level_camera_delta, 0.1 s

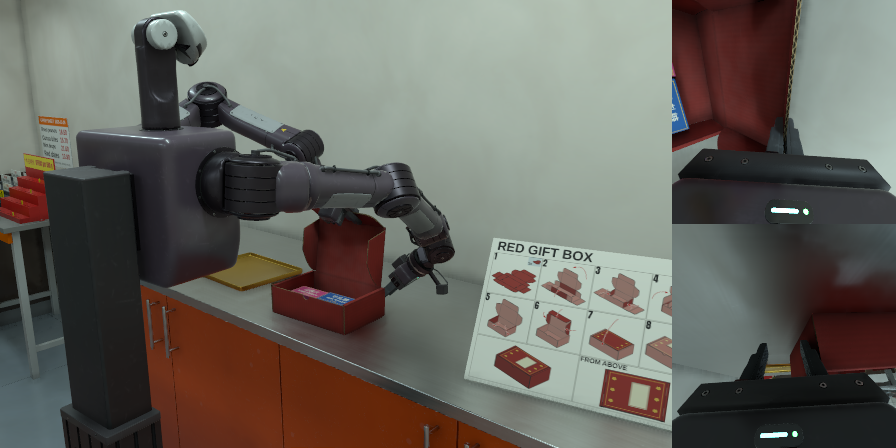R 118 575 1584, -60 70 38, -54 -1 -84, 46. L 47 374 1591, 51 62 60, 40 -79 47, 2. Base. Camera 620, -1 24 97, 100 2 0

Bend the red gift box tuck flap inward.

R499500498500500500500 L500500500500499500540 B500500500
